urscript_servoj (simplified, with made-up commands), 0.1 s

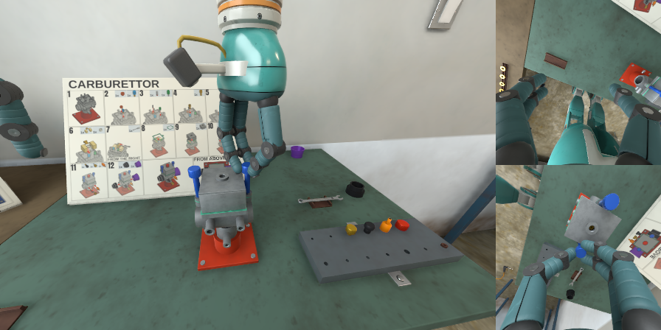R joints 87 41 -68 107 -93 93 -126, 400 -46 173, 0 0 -100, 87 49 0, 4, tips 0 -11 144, 12 12 146, -12 10 146. L joints 85 79 -67 125 -81 87 -5, 370 239 221, 1 -1 -100, 35 -94 1, 95, tips 0 56 146, 12 -55 147, -12 -56 147. Torso joints 481. Base. Head -9 29. Camera 198 -14 283, 87 -13 -48, -15 -99 0
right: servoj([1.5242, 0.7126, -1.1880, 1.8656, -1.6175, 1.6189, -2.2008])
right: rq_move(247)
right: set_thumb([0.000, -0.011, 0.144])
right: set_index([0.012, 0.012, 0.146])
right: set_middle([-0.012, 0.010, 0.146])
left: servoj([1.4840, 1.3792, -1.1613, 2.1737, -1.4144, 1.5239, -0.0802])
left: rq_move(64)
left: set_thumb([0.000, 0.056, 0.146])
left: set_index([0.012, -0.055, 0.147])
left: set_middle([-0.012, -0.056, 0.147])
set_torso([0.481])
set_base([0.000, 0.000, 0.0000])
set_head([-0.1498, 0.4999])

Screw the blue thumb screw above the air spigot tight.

right: servoj([1.5208, 0.7080, -1.1810, 1.8613, -1.6188, 1.6255, -1.8432])
right: rq_move(255)
right: set_thumb([0.000, 0.010, 0.133])
right: set_index([0.012, -0.005, 0.139])
right: set_middle([-0.012, -0.004, 0.139])
left: servoj([1.4830, 1.3786, -1.1621, 2.1725, -1.4149, 1.5234, -0.0811])
set_base([0.000, 0.000, 0.0002])
set_head([-0.1472, 0.4990])
